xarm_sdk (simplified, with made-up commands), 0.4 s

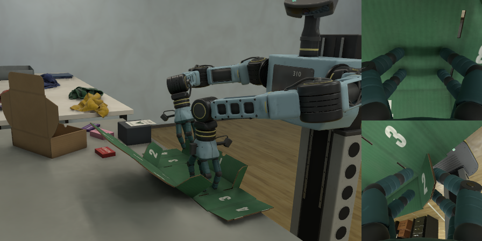R 417 -154 840, -11 31 -94, -68 -72 -16, 24, tips 19 -19 131, 19 21 132, -19 19 131, -19 -19 131. L 477 75 797, 0 0 -100, -5 100 0, 49, tips 19 33 131, 19 -32 131, -19 -32 131, -19 33 131. Base. Camera 914 884 1210, -39 -89 -24, -92 40 2
right.set_servo_cartesian([416.7, -153.8, 839.7, -170.6, 16.7, -40.4])
right.set_gripper_position(180)
right.move_thumb(19.0, -19.2, 130.9)
right.move_index(18.6, 20.7, 131.5)
right.move_middle(-18.6, 18.9, 131.4)
right.move_ring(-18.6, -18.9, 131.0)
left.set_servo_cartesian([477.4, 75.0, 797.5, 179.9, 0.0, -177.4])
left.set_gripper_position(372)
left.move_thumb(18.6, 33.0, 131.3)
left.move_index(18.6, -32.2, 131.1)
left.move_middle(-18.6, -32.2, 131.1)
left.move_ring(-18.6, 33.0, 131.3)
base.move(0.0, 0.0, 0.0)

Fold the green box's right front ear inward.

right.set_servo_cartesian([430.4, -126.4, 846.2, -176.9, 13.5, -8.8])
right.set_gripper_position(160)
right.move_thumb(19.0, -19.3, 130.9)
right.move_index(18.6, 18.2, 130.5)
right.move_middle(-18.6, 19.2, 131.5)
right.move_ring(-18.6, -19.1, 130.7)
left.set_servo_cartesian([478.4, 76.4, 786.9, 180.0, -0.1, -177.5])
left.set_gripper_position(402)
left.move_thumb(18.3, 33.8, 131.8)
left.move_index(18.6, -35.2, 132.1)
left.move_middle(-18.6, -35.2, 132.1)
left.move_ring(-18.6, 33.8, 131.8)
